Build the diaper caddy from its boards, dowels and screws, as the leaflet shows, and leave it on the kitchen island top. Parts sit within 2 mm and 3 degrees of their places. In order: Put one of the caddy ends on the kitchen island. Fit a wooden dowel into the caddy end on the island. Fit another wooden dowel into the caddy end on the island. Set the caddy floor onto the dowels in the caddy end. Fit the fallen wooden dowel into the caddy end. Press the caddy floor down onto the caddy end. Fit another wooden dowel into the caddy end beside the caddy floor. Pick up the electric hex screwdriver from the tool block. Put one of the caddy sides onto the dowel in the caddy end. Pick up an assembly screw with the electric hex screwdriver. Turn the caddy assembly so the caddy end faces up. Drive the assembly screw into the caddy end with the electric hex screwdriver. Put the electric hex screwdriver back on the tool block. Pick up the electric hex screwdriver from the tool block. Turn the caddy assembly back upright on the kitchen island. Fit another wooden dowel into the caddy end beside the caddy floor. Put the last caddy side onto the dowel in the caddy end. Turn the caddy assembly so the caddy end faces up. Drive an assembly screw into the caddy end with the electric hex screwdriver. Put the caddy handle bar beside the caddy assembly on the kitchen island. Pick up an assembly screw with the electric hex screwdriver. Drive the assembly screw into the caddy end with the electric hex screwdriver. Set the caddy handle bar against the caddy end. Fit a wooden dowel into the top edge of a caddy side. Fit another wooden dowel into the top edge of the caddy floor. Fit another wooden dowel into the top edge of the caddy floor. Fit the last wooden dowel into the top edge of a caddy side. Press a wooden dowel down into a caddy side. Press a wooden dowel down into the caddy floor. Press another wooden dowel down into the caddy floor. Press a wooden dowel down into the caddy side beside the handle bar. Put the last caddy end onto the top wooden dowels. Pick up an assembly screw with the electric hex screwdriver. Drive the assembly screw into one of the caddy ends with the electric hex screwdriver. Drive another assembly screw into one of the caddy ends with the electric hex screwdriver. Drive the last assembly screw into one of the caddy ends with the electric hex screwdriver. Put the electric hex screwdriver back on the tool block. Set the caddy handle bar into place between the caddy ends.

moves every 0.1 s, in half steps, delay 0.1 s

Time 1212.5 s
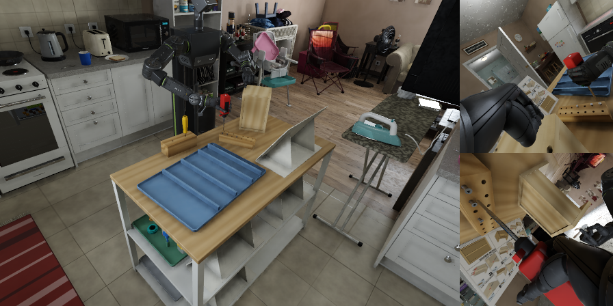C536 R516662578574505433567510574030t512499606i522545600m504538600r488539599l476548590e403624611 L538645626501594466471533590000t518463567i515460605m505463563r491466556l481468550e551647726

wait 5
R498502506
R495508507499500502500
R495512507
R497512505
R498510506
R499508504
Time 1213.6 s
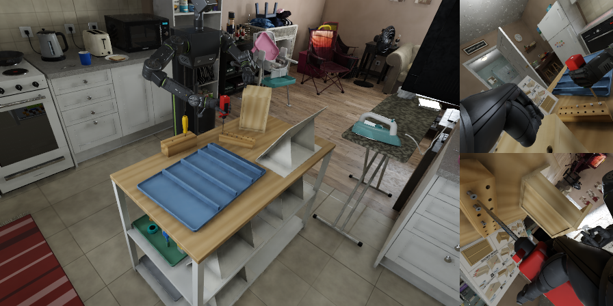C536 R515665578574505433567510574030t512499606i522545600m504538600r488539599l476548590e403625611 L538645626501594466471533590000t518463567i515460605m505463563r491466556l481468550e551647726

R499506504
R499504504
R499504504
R499504504
R499504504
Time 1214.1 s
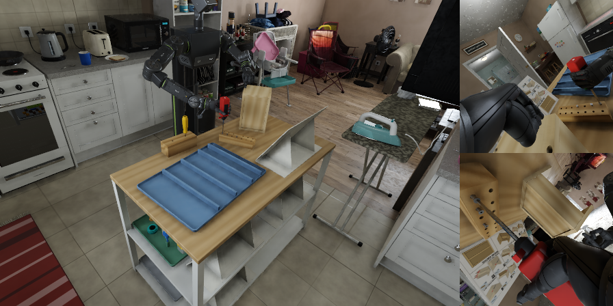C536 R515667579574505433567510574030t512499606i522545600m504538600r488539599l476548590e404626611 L538645626501594466471533590000t518463567i515460605m505463563r491466556l481468550e551647726

R501504503
R501502503
R501502503
R499502504
hold
